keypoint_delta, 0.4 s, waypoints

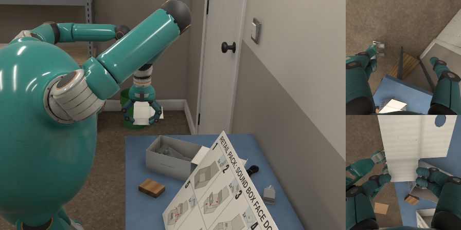R -84 705 1316, -1 100 0, 100 1 6, 49, tips 0 -33 133, 12 33 135, -12 33 135. L -182 713 1639, 1 100 0, 83 0 55, 118, tips 0 68 146, 12 -67 147, -12 -67 147. Base. Camera 834, 2 46 89, 100 -4 0

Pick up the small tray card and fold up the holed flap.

R501500500515501501484501499t500516493i500488497m500488497 L501500500495502496503500501t500500500i500500500m500500500 B502499410
